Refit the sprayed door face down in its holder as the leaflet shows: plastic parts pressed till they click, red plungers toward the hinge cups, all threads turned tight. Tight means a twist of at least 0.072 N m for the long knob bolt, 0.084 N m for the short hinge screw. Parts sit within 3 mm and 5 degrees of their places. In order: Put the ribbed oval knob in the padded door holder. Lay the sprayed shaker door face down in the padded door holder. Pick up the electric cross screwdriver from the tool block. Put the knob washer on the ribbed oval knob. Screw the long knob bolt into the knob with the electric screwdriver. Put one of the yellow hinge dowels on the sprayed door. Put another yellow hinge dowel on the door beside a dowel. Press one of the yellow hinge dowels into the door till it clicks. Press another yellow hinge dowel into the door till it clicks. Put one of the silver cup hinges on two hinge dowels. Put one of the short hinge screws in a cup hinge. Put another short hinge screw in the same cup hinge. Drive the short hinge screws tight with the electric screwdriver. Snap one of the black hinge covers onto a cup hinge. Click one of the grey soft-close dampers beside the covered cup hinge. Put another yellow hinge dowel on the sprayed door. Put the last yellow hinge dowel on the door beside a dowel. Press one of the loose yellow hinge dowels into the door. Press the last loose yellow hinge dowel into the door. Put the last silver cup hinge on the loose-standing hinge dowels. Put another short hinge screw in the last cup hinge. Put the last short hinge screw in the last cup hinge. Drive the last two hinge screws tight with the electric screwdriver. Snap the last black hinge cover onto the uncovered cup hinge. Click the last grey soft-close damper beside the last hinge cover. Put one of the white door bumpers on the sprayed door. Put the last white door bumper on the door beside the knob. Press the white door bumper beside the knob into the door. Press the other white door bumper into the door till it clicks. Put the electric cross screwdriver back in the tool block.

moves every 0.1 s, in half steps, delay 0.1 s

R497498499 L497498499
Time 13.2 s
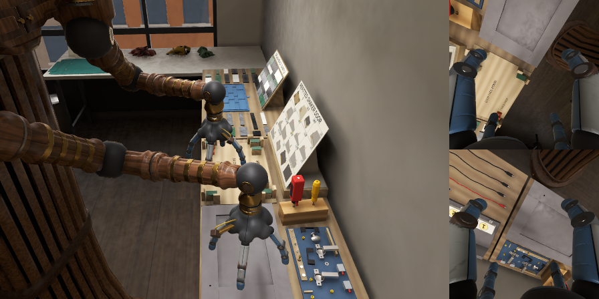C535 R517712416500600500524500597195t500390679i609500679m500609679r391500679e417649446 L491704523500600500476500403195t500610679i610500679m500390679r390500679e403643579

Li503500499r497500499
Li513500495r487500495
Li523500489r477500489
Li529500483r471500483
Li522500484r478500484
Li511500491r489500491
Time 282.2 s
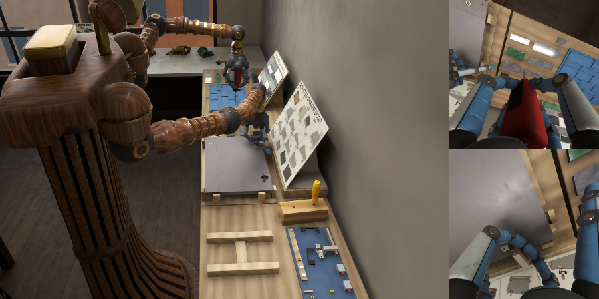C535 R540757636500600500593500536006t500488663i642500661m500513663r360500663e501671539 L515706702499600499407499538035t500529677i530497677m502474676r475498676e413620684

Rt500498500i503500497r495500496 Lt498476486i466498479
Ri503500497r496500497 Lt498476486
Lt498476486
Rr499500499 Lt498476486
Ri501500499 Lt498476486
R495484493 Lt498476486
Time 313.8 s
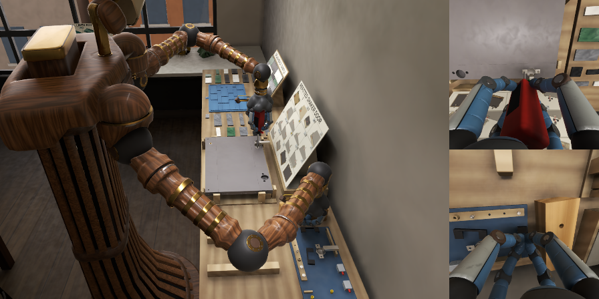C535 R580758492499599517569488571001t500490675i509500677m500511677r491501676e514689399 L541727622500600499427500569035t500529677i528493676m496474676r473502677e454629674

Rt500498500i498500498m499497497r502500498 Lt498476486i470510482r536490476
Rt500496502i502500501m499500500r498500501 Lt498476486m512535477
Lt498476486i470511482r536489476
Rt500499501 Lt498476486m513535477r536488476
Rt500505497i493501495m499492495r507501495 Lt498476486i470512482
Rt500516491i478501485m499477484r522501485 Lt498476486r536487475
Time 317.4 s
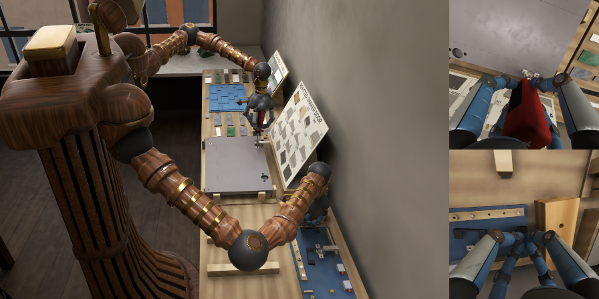C535 R580758492499599517569488571008t500486677i512499677m501513677r489500677e514689399 L541725623499600499409500541035t500530677i529497676m500475675r474500676e454628674

Rt500502499r502499499 L498496501500488500500
Ri498502499 L498496501500488500500e507494495
Ri498502500 L497496499500488500500
L497496497499488498500
Rr502498499 L497494497499492498500
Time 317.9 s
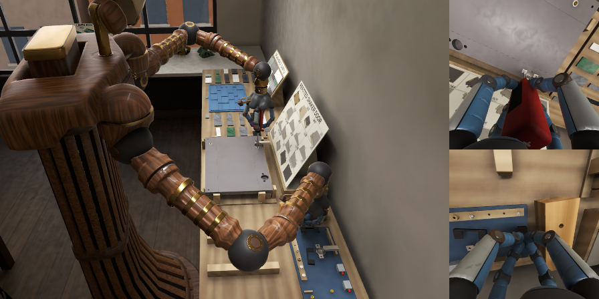C535 R580758492499599517569488571007t500486677i512500678m502513677r489500677e514689399 L541725623499600499405500530035t500530677i529497676m500475675r474500676e454627674

L497494499500496500500
Lt500475485i466501479m501531481
Rm501497499
hold
Rt500502500
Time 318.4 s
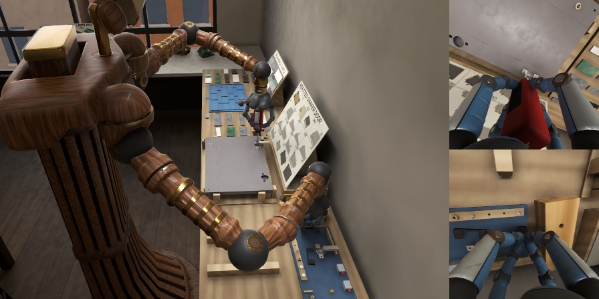C535 R580758492499599517569488571007t500486677i512500678m502513677r489499677e514689399 L541725623500600498404500527035t500530677i529497676m500475676r474500676e454627674

hold
Ri498502499
Rt500502499 L497494499
L497480499
L498464501502502499500
L497462510502510499500
L496472518500520500500
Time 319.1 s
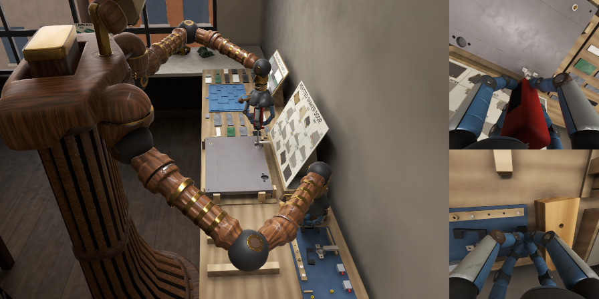C535 R580758492499599517569489571007t500487678i512500678m502513678r489499677e514689399 L541720623500600499404500529035t500530677i529497676m500475676r474500676e453625674

L499482526500526500500
L498490530501530502500e498500501
L496492531501532502500e498498501
L497490529500530500500
L496490525500528500500
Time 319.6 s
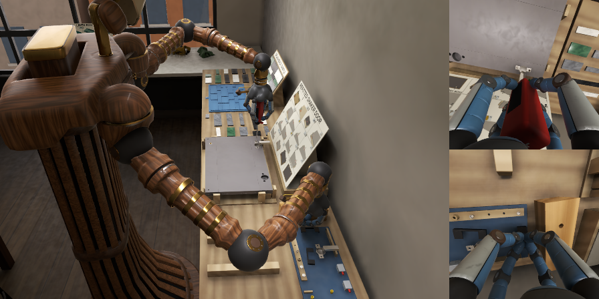C535 R580758492499599517569489571007t500487678i512500678m502513678r489499677e514689399 L541717631499600499416500553035t500530677i529497676m500475676r474500676e450623675

L497492522500524500500
L499496515500516500500
L498502507502508499500
L497502503502504499500
L497498499
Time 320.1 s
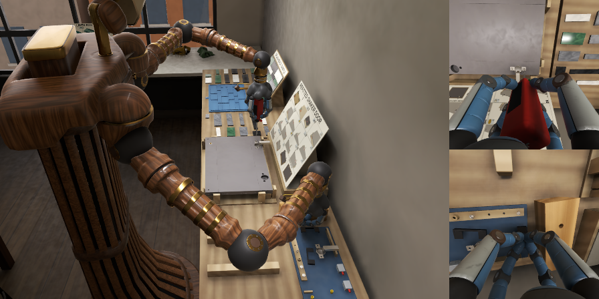C535 R580758492499599517569489571007t500487678i512500678m502513678r489499677e514689399 L541717636499600499425500567035t500530677i529497676m500475676r474500676e447625677

Ri497502499
hold
hold
Li467501480m502531480r534500478
hold
hold
hold
hold
hold
Rr503498499
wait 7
Rr502498499
hold
hold
hold
L497512499
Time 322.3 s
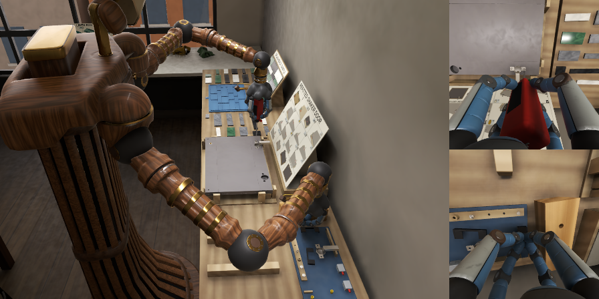C535 R580758492499599517569489571007t500487678i512500678m502513678r489499678e514689399 L541717636499600499426499567035t500530677i529497676m500475676r474500676e447625677

L497528499e512520498
L497528499e512518498
L499518498e513510495
L497510497t500475485i467500480
L497508497
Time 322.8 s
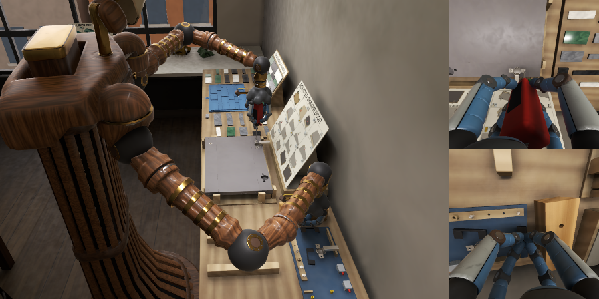C535 R580759492499599517569489571007t500487678i512500678m502513678r489499678e514689399 L541724636499600499426499567035t500530677i529497676m500475676r474500676e448628677

L497506499
L497506499
L497506499
L497508499
hold
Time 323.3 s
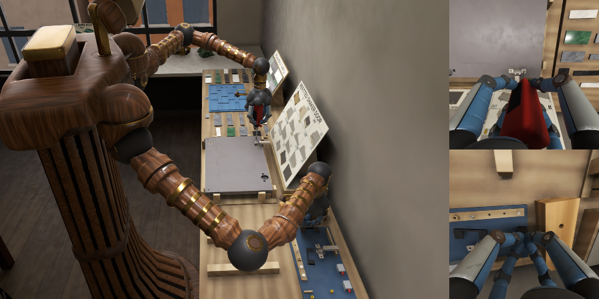C535 R580758492499599517569488571007t500487678i512500678m502513678r489499678e514689399 L541725635499600499426500567035t500529676i529496676m500475676r474500676e448629677

hold
L497508499
hold
L496508499
hold
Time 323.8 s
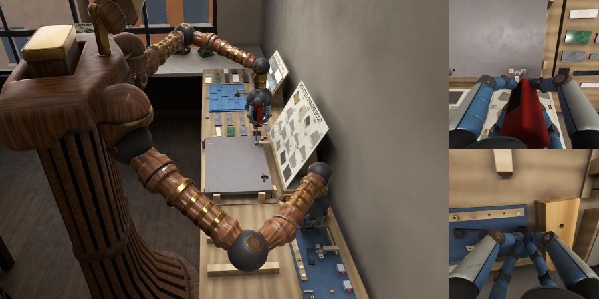C535 R580758492499599517569488571007t500487678i512500678m502513678r489499678e514689399 L541725635499600500426500567035t500529676i529496676m500474676r474499676e449629677

L496508499
hold
L498508501
hold
L497508499
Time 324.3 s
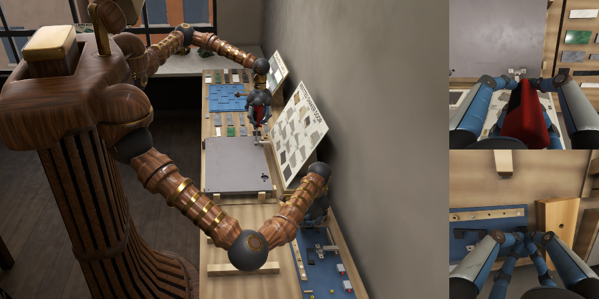C535 R580758492499599517569488571007t500487678i512500678m502513678r489499678e514689399 L541725636499600499425500567035t500529676i529496676m500474676r474499676e449629677

hold
L496508499
hold
hold
hold
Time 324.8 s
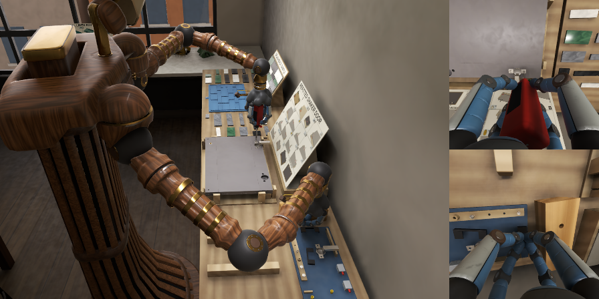C535 R580758492499599517569488571007t500487678i512500678m502513678r489499678e514689399 L541726635499600499425500567035t500529676i529496676m500474676r474499676e449630677

hold
hold
L496508499
hold
hold
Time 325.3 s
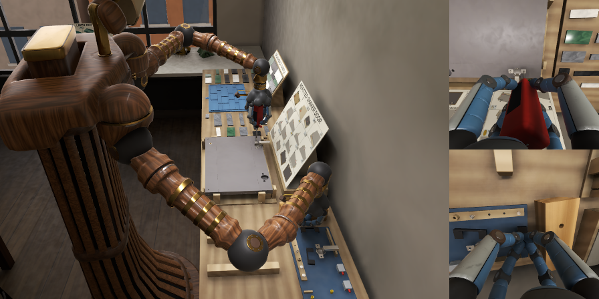C535 R580758492499599517569488571007t500487678i512500678m502513678r489499678e514689399 L541726636499600499426500567035t500529676i529496676m500475676r474499676e449630677

hold
Li467500481
L497508499
hold
Ri498501499
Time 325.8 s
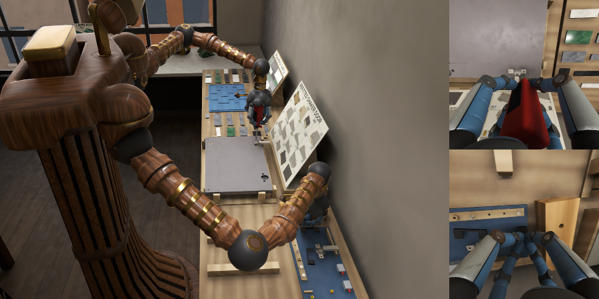C535 R580758492499599517569488571007t500487678i512500678m502513678r489499678e514689399 L541726635499600499425500567035t500529676i529496676m500474676r474499676e449630677

hold
hold
Rr502499499
hold
hold
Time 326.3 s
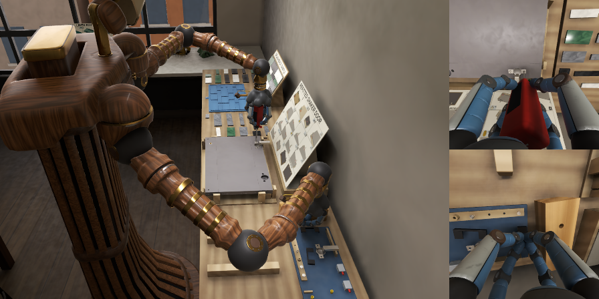C535 R580758492499599517569488571007t500487678i512500678m502513678r489499678e514689399 L541726635499600499426500567035t500529676i529496676m500474676r474499676e449630677

hold
L496506499
L497506499
hold
Li468501482m504532480r535500477
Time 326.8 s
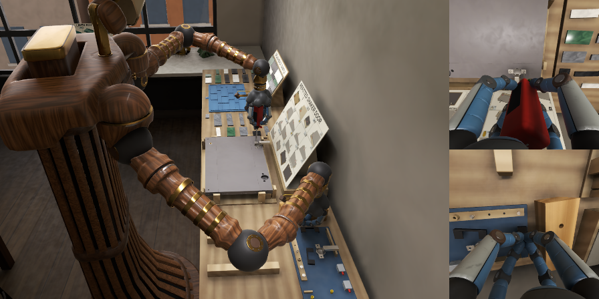C535 R580758492499599517569488571007t500487678i512500678m502513678r489499678e514689399 L541727635499600499425500566035t500529676i529495676m499475676r474500676e449630677

hold
hold
Ri498502499 Li470503483m507532480r535497477
Rr502498499 Li471505484m509532480
Lt499476486i473507484m511532480r537494477
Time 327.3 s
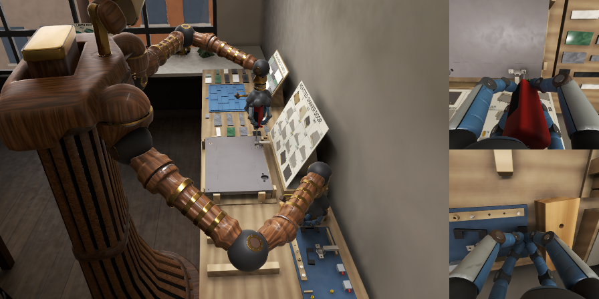C535 R580758492499599517569488571007t500487678i512500678m502513678r489499678e514689399 L541727635499600500424499565035t500529676i526492676m494475676r472503676e449630677

hold
Lt499476486i473509484m513532480r537493476
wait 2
L496508499t499476486i473510484m513532479r537492476
Lt499476486m514532479
Lt499476486i473511484r537491476
Lt499476486
Lt498476486i473512484m515532479r537490475
Lt498476486
Lt498476486m515532479
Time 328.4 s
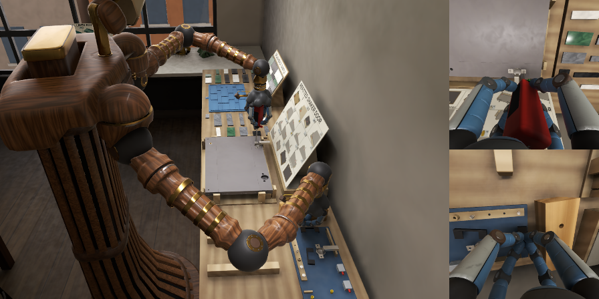C535 R580758492499599517569488571007t500487678i512500678m502513678r489499678e514689399 L541727635499600500424500565035t500529676i526493676m495475676r472502676e449630677

Lt498476486i473513484r537489475
Lt498476486m516532479
Lt498476486
L497502499500502500500t498476486i473514484r537488475
L496496499500496500500t498476486m516532479
L496494499500488500500t498476486i472514484r538488474
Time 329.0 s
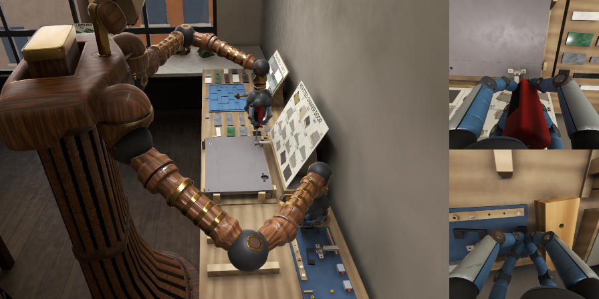C535 R580758492499599517569488571007t500487678i512500678m502513678r489499678e514689399 L541727636499600499422500563035t500529676i527494676m497474676r473501676e449630677

L496496499501480502500t498479488i475511486m513529482r534491478e508498497
L495496498500482500500t499491496i488504495m504513494r514496493
L495496498500488500500t500501500i498498499m497500500r499502500
L495496498500494500500i498497499m496499500r497502501
L499498498502496499500t500501499i499497498m496499499r497502500
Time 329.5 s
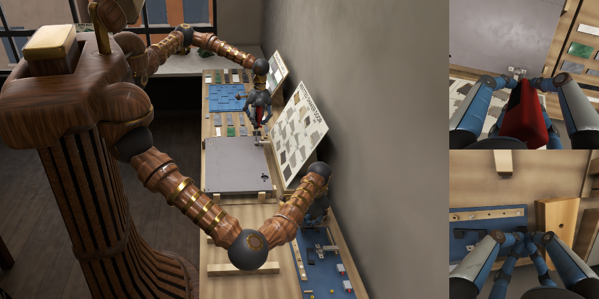C535 R580758492499599517569488571007t500487678i512500678m502513678r489499678e514688399 L541726636499600498413500549039t500531677i531496678m499473677r472500676e448630677

Lt500501499i500499499m499499499r498501500
L499498498500498500500t500502501i500506501m503499501r499500501
L497498499500496500500t500491497i485506494m503515494r515499494
Lt500480491i470504484m502529484r529499484
L497496499500498500500t500476487i465501478m500534479r535499478
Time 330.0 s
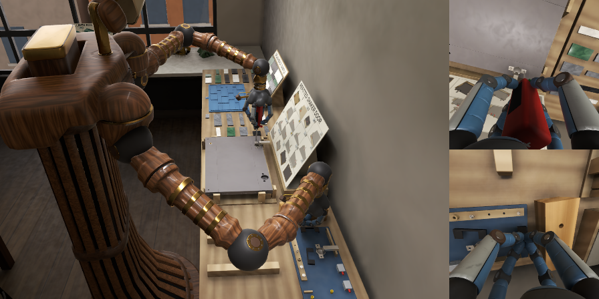C535 R580758492499599517569488571007t500487678i512500678m502513678r489499678e514688399 L541726636499600499411500546037t500531677i528499677m500474676r472501676e448630677

L497492499500496500500m500532480
L499490498500494500500r533500479
L499490498500490500500e509494495
L497494499500488500500m500531480e509494495
L497496499500488500500
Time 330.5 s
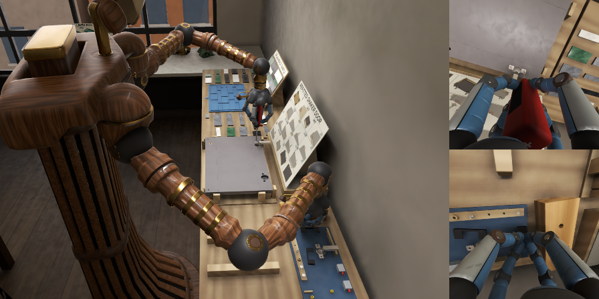C535 R580758492499599517569489571007t500487678i512500678m502513678r489499678e514689399 L541725636499600499409499540035t500530676i528499676m499475676r473501676e448629677

L497494499500488500500
L497494499500488500500
L497496499500488500500
L497496499500490500500
L497496499500490500500
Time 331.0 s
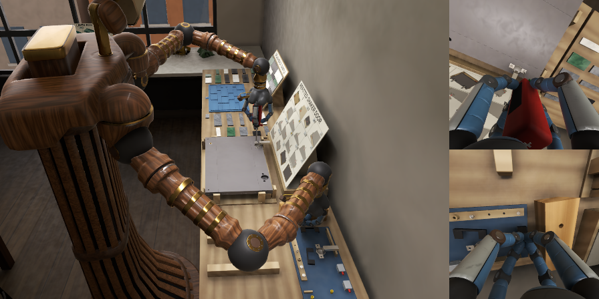C535 R580758492499599517569488571007t500487678i512500678m502513678r489499678e514689399 L541725636499600498405499530035t500530676i528499676m499475676r473501676e448628677

L497494497500488500500
L497496497500492500500
L497496499
L497494499
hold
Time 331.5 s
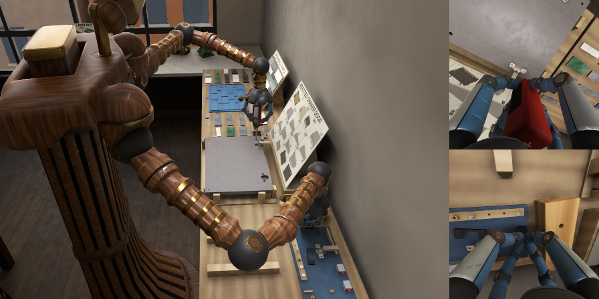C535 R580758492499599517569489571007t500487678i512500678m502513678r489499678e514689399 L541725636499600498403499524035t500530676i528499676m499475676r473501676e448628677

hold
hold
hold
hold
hold
hold
hold
hold
hold
hold
hold
hold
hold
hold
hold
hold
Lt500477487i466500479m500530481r533501479
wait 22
Lt500476486i467500479
hold
R498510501
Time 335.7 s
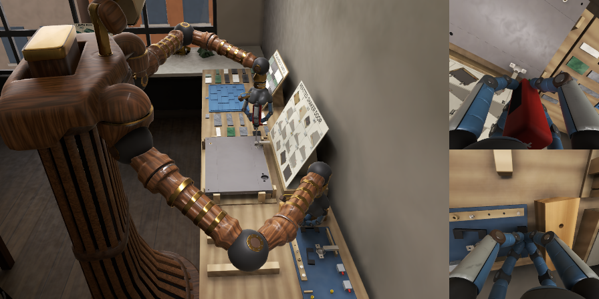C535 R580758492499599517569489571007t500487678i512500678m502513678r489499678e514689399 L541725636499600498403499524035t500530676i527498676m499475676r473501676e448628677

R496526501503502501500
R494532502503504501500
R496528499
R496522499500502500500
R497520499
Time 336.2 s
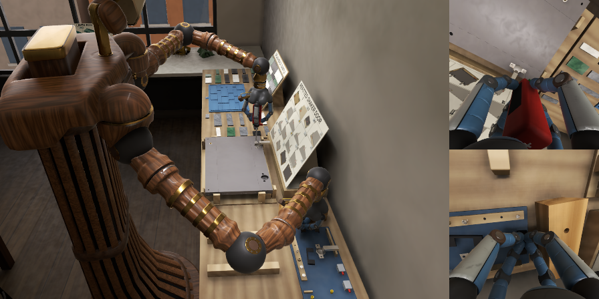C535 R579765493499598518571488570007t500487678i512500678m502513678r489499678e513692400 L541725636499600498403499524035t500530676i527498676m499475676r473501676e448628677

R499512492e501500502
R499504479
R500502468t500512493i482501488m501481488r518499488
R499500466t500523485i468501475m500467476r532499476
R500498468t500526482i463501470m500462471r536499470
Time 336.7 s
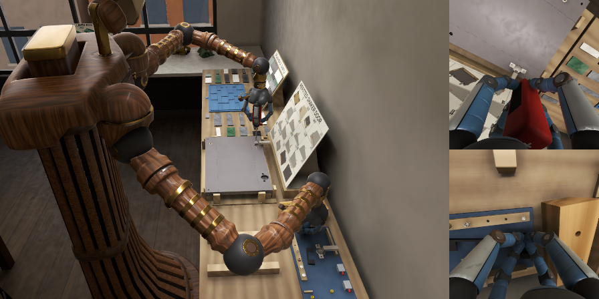C535 R579768489499598518571488569004t500488677i511500677m501512677r491500677e511693398 L541725636499600498403499524035t500530676i527498676m499475676r473501676e448628677

R498498469t500525482r536499471
R496498478i464501472
Rt500525482m500463471
Rt500526482i464501471r536500471
Rt500523485i467501475m499467475r532500475
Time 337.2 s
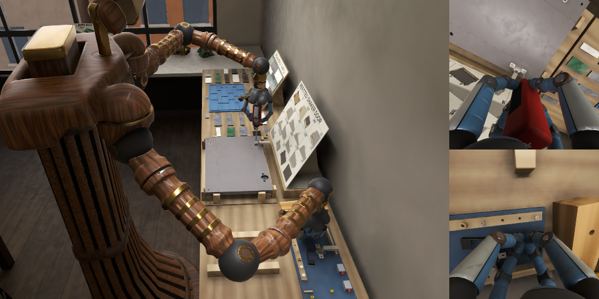C535 R579768483499598518571488569001t500489677i509499677m501510677r492500676e508693395 L541725636499600498403499524035t500530676i527498676m499475676r473501676e448628677

Rt500517489i475500482m499474482r525501482
Rt500511493i483500489m499482489r517501489
Rt500505497i492499495m499491495r508501495
Rt500500499i499500499m499499499r500500499
Rt500500499i499500499m500499499
hold
Rr502500499
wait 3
Li467501479m501530482r533500479
hold
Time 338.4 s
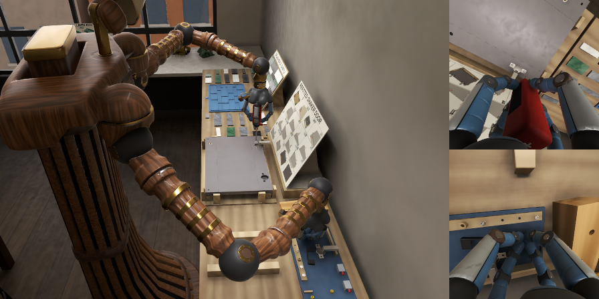C535 R579768483499598518571488569007t500486678i511499678m501512678r489500678e508693395 L541725636499600498403499524035t500530676i527498676m499475676r473501676e448628677

Rr503501499
Ri497501499m500497499
Rt500503499
Rm500496498
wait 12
Ri496501498m499496498
hold
Rr503501499
hold
hold
hold
hold
hold
Rr503501498
hold
hold
Rm500496498
hold
hold
hold
hold
hold
hold
R498498501
R499494509
R498490520
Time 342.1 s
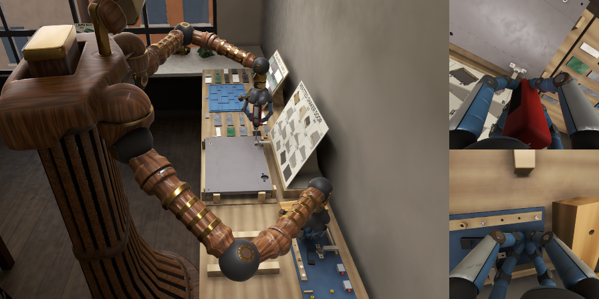C535 R579767483499598518571488569006t500486678i511499678m500512678r490500678e508693395 L541725636499600498403499524035t500530676i527498676m499475676r473501676e448628677

R497492533e521494522
R497496541e524494527
R497500533
R497502520
R498508507
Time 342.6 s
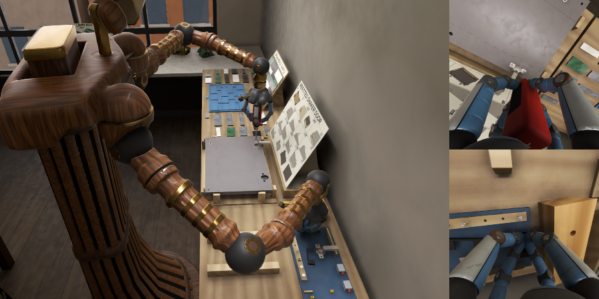C535 R579767492498598518571489569006t500487678i511499678m500512678r490500678e512693399 L541725636499600498403499524035t500530676i527498676m499475676r473501676e448628677

R498510501
R497508499t500506497i490501495m500490495r509500495
R497508497t500517490i475501483m500474483r524500483
R499508490t500526483i463500471m500462470r537500471
R500506481t500526482i463500469m500461469r537500470
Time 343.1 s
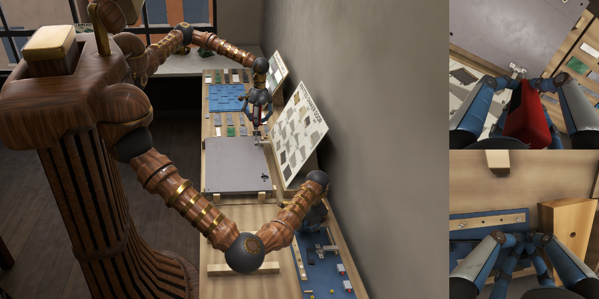C535 R579768492499598518571489569002t500490677i509500677m501511678r491501677e512693400 L541725636499600498403499524035t500530676i527498676m499475676r473501676e448628677

R500506475i463500470 L499496498
R499506473
R499504473
R497502473r536499471
R497502473i462500470m499461470
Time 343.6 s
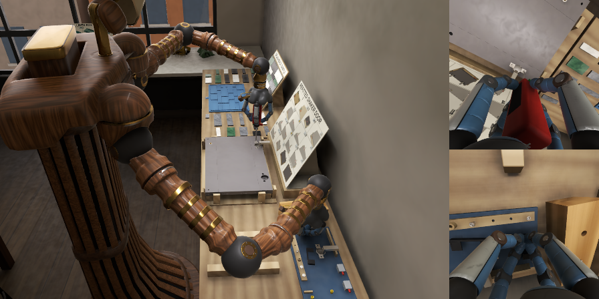C535 R579768487499598518571488569001t500490677i509500677m501511678r492501677e510694397 L541725636499600498403499524035t500530676i527498676m499475676r473501676e448628677

R498502475
Rm499461469r537499470
hold
R499504496
Rt500520486i469500476m499468476r530500477
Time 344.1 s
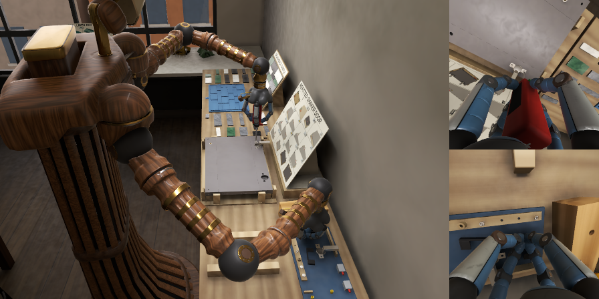C535 R579768483499598518571488569001t500490677i509500678m501510678r492500677e508694395 L541725636499600498403499524035t500530676i527498676m499475676r473501676e448628677

Rt500515491i477499484m498476484r522501485
Rt500508495i485499490m498484490r514501491
R499502496t500502498i494498496m497493496r505501497 L499492498
R499492496t500500499i498498498m498498498r501500499 L497476499
R499482496i498499498e508486499 L494458506e497478499
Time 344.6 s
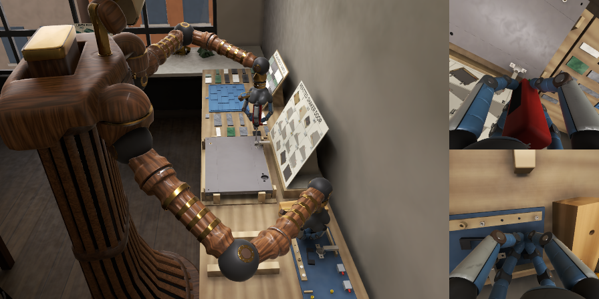C535 R579768483499598518571488569005t500487678i510499678m501511678r490500678e508694395 L541724636499600498403499524035t500530676i527498676m499475676r473501676e448628677

R497468499 L484456533502502499500e479476505
R497460499t500502499m499497498r502500498 L472462561500504500500e462480511
R503458501496498499500t500495500i505499500m499504500r495500500 L463468581500504500500e452486515
R510462505489494498500t500482501i519499501m499518501r481500501 L462470592500506500500e448494516
R518472509485492499500t500480500i527499501m499526501r472501501 L462474592500506500500e454498514
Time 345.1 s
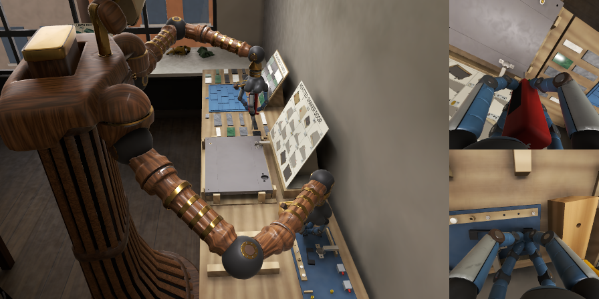C535 R580759483499599515570490570012t500483678i513498678m500515678r487500678e510689394 L535714650499600499404499527035t500530676i527498676m499475676r473501676e439622680

R522482507483492500500t500481500i523500501m500522501 L463476589501506502500e457496511
R521488505485494499500 L463472589503506501500e458492508
R518492504487494498500i505501500 L461470588502506499500e462494507
R511502502490494497500t500499500m500501500r499500500 L461470588502504499500e466496506
R504514501495496498500i500501500 L461472588503504501500e470498504
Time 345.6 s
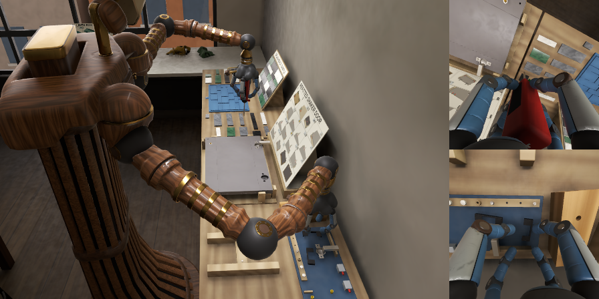C535 R586755485499600502565499576059t500461678i539498679m499539679r461501679e520680401 L525708675499600499405499532035t500530676i527498676m499475676r473501676e423620683

R499520498 L463470587503506501500e475496502
R499518496t500501501 L464472585500506500500e477496502
Ri499501500m501499500r501499500 L468480573500504500500e488500502
Rt500501500 L474490558503504501500e490504501
R497498499t500501500 L484508533e503508501
